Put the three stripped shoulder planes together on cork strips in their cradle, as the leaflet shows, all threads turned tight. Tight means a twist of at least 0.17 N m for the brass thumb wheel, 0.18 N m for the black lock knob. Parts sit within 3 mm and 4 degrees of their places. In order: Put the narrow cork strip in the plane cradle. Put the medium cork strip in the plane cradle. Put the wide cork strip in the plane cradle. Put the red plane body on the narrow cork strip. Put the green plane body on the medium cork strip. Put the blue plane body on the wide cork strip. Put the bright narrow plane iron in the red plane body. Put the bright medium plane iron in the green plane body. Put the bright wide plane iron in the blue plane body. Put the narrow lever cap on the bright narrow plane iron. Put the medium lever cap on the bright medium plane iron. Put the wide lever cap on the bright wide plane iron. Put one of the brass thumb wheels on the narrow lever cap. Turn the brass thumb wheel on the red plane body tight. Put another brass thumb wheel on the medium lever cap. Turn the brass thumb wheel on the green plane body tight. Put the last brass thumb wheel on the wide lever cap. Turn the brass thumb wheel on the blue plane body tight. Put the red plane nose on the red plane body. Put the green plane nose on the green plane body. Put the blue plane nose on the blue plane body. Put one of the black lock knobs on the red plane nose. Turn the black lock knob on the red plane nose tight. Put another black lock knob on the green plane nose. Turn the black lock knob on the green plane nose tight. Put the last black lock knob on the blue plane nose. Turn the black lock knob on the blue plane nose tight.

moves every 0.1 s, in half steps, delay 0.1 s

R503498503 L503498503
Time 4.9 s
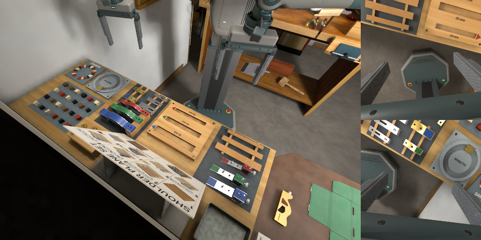C555 R442604425500600500401500517128e414545505 L554599365500600500401500517128e639527363

R503496503
Re498518494 L503496503e497506503
Re497534490 Le498510504
Re496550485 Le498516504
Re494558484 Le498520507
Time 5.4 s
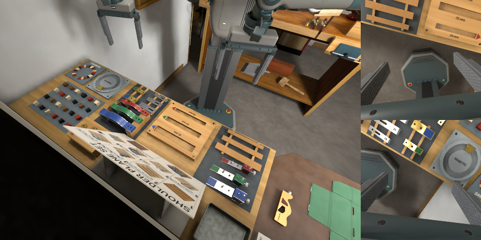C555 R442604425500600500401500517128e414547505 L554599365500600500401500516128e639527364

Re493566480 L503498500e498522507
Re492574475 Le496524508
Re492574472 Le496522508
R501498502e492564472
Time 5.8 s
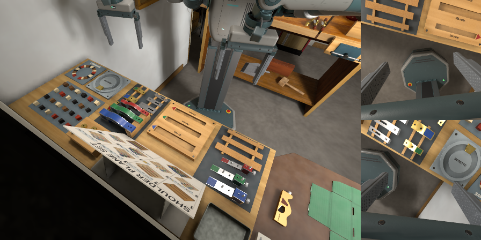C555 R442604425500600500401500517128e413557503 L554599365500600500401500517128e639531365

R503500503e495548478 L503500503
hold
L503500503
hold
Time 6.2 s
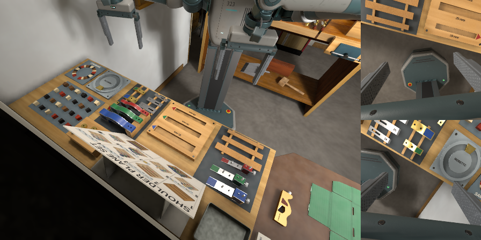C555 R442604425500600500401500517128e413565500 L554599365500600500401500517128e639533366

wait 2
B501500498
B507499489
B517499473
B528497456
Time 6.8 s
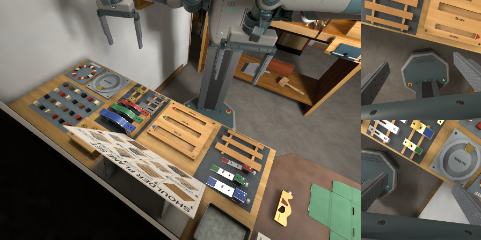C555 R441604426500600500402500518128e412565501 L552599365500600500402500518128e637533364

R498502494 B536496443
B541495435
B543495431
B542495433
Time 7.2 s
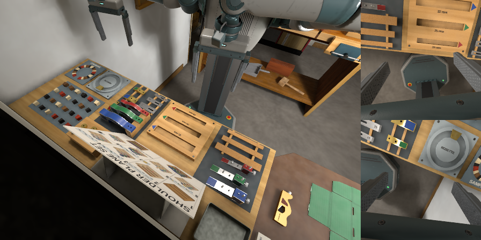C555 R428604434500600500405500533128e411566512 L528600356500600500405500533128e612533344

B538495439
B531496450
B522498464
B511499482
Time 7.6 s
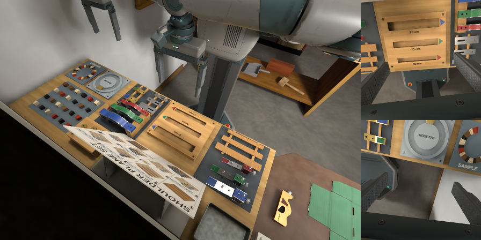C555 R415604447500600500413500549128e413564528 L500599353500600500413500549128e580533325

hold
hold
hold
hold
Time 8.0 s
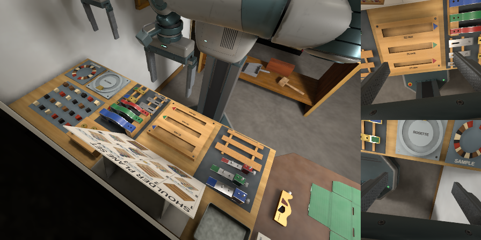C555 R413604450500600500414500552128e413564530 L495599353500600500414500552128e575533322

hold
hold
hold
hold
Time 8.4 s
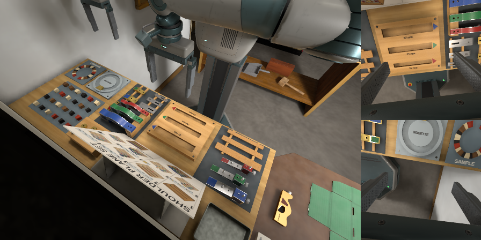C555 R413604450500600500414500552128e413565530 L494599353500600500414500552128e574533323

hold
R503500500
R503500497500502500500
R505502496499504498500
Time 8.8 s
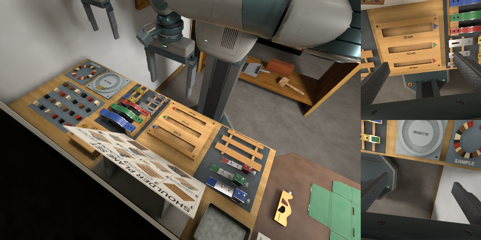C555 R413604450500600500414500552128e413565530 L495599353500600500414500552128e575533322

R506502495497508497500
R508504494497510497500
R511504491497512497500
R511506488497514497500
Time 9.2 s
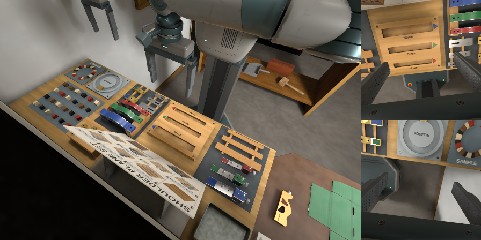C555 R413605449502600499416502555128e413565530 L495599353500600500414500552128e574533322

R510506484498518494500
R513506481498520494500
R515506477496522493500e488530479
R516508476496524493500e490524479
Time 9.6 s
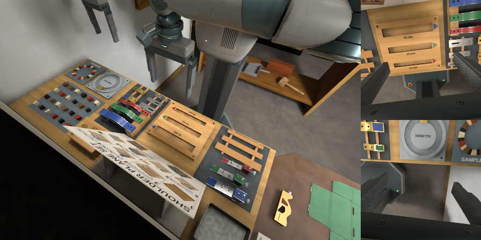C555 R415606446504600497422505563128e412569527 L495599353500600500414500552128e575533322

R517508473496524493500e489516478 Le498500501
R518506472499526493500e487518475
R519504466499528493500e484514469 Le497500503
R522502461498530491500e483512464 L503498500
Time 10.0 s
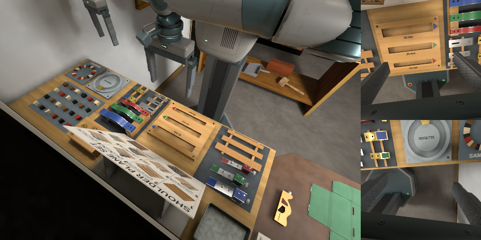C555 R417608442508600495432509573128e410572524 L495599353500600500414500552128e575532322

R522502461499530493500e483512467
R525500461501532492500e485506463 Le498500501
R523498462502532493500e483504464
R522496461502532493500e485498460 Le494510500
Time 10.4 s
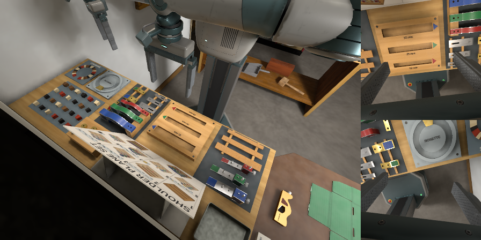C555 R420609435512599493447512584128e407573518 L495599353500600500414500552128e575532323

R522494461502532493500e484496459
R523492459503532495500e485490458 Le496508498
R525488461505532496500e488486458
R522486464506534498500e486480459 Le498500501
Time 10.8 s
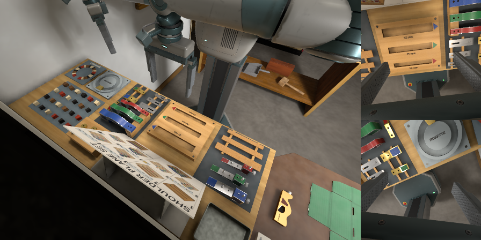C555 R424608428514599493465512593128e405573512 L495599353500600500414500552128e574533322

R521486466506534498500e490476457
R520484468507534499500e489474459
R518482469506534500500e492468462
R515482472507534502500e493464464
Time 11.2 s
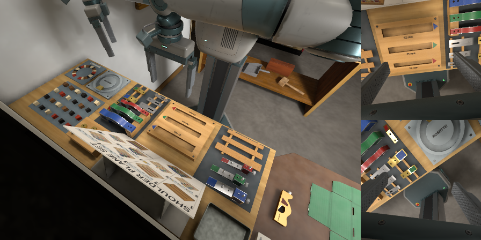C555 R427606422514599494484508598128e403569505 L495599353500600500414500552128e575532323

R513482476507534502500e496462470
R513480478505534503500e497464469
R510478481507534505500e498460473
R509478482507532505500e499458474
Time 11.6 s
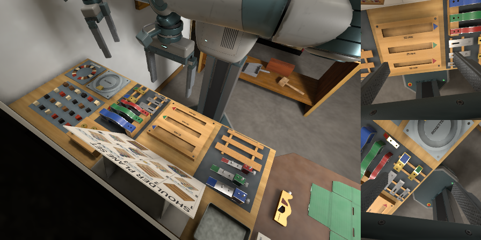C555 R429604418512599495505504600128e402562499 L495599353500600500414500552128e575532323

R507478486507532505500e502456477
R505480488505530506500e503458482
R504480492504530507500e506458482
R502480493504528507500e505460488
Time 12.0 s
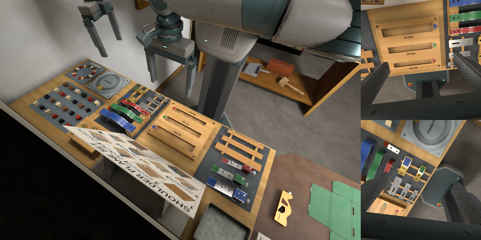C555 R430600415508600497524501597128e402555496 L495599353500600500414500552128e575532323

R502480496504526507500e505464488
R502482496502524506500e507466489
R500484497502522506500e506470492
R500486500504520505500e505474493
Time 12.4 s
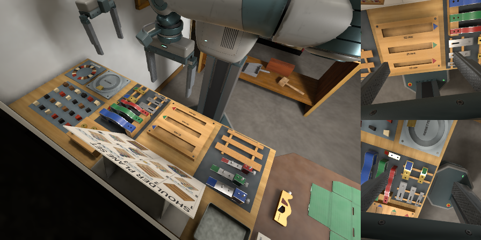C555 R430597414504600499539500592128e403548494 L495599353500600500414500552128e574532323

R500486500503518503500e505476493
R500488500503514503500e503480495
R501490502501512504500e505482496
R501492502
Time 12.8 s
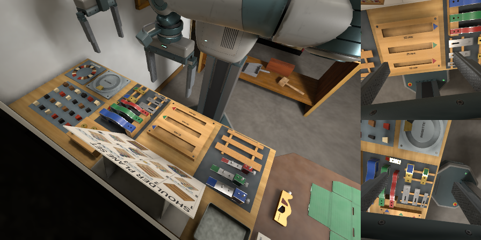C555 R429595413502600500550499587128e404544493 L495599353500600500414500552128e574532323

R503494500500504503500
R503496500500502500500
hold
hold
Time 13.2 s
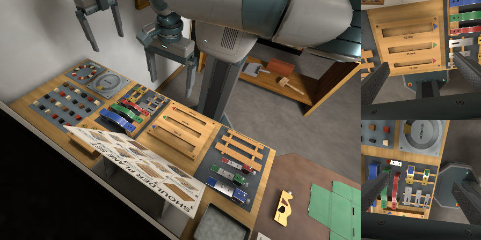C555 R429595413500600500553500585128e405543493 L495599353500600500414500552128e575532323

hold
hold
R507496502
hold
R507496502
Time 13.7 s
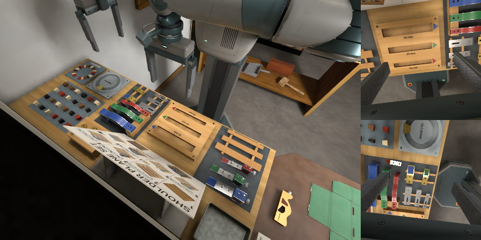C555 R429595414500600500553500585128e405543493 L495599353500600500414500552128e575532323

hold
hold
hold
L513496500500494500460
L527496498500486500460
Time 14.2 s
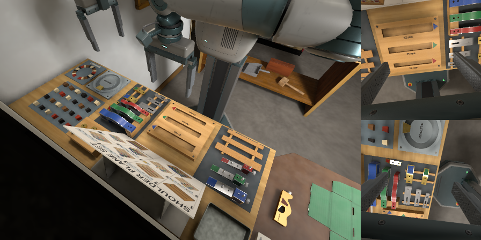C555 R429594414500600500553500585128e405543493 L495599353500600500414500551126e575532323

L547508497500472500460
L566526494500460500460
L584548492500448500461
L598564489500440500500
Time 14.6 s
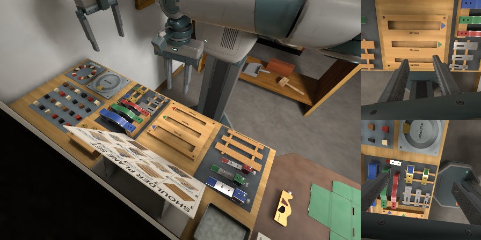C555 R429594414500600500553500585128e405543493 L503602352500600500407500536034e580532321

L604574491500436500500
L606578489500436500500
L604578491500436500500e587528476
L604578491502436499500e585530480
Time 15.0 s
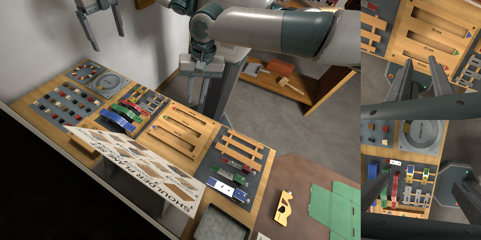C555 R430594414500600500553500585128e405543493 L520615350500600499400500499032e595536316

L604578491502434499500
L604580491500434500500
L604580491500436500500
L603580489500436500500
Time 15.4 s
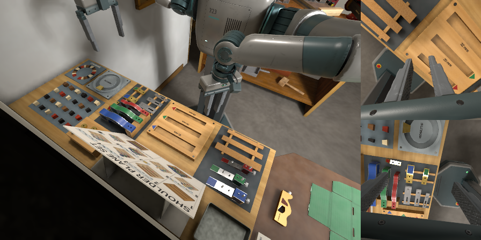C555 R429594414500600500553500585128e405543494 L537629349500600500408500461032e610541313

L602580490500438500500e590554495
L600582492500438500500e591556499
L589578493500444500500e582554501
L576570494500452500500e574552503
